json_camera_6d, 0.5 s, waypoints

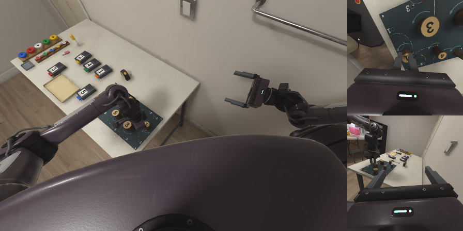R 248 -122 546, -92 -33 23, 34 -94 4, 110. L -176 54 714, 0 39 92, -48 -81 34, 16. Base. Camera 762, 0 -43 -90
{"right": {"position": [0.248, -0.122, 0.546], "rotation": [-0.204, -0.115, -0.972, 0.345, -0.938, 0.039], "gripper": 0.110}, "left": {"position": [-0.176, 0.054, 0.714], "rotation": [-0.878, 0.440, -0.190, -0.479, -0.808, 0.344], "gripper": 0.016}, "base": [0.000, 0.000, 0.000]}

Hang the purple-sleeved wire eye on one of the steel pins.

{"right": {"position": [0.247, -0.122, 0.545], "rotation": [-0.206, -0.113, -0.972, 0.344, -0.938, 0.037], "gripper": 0.110}, "left": {"position": [-0.173, 0.059, 0.714], "rotation": [-0.845, 0.481, -0.233, -0.534, -0.765, 0.360], "gripper": 0.016}, "base": [0.000, 0.000, 0.000]}
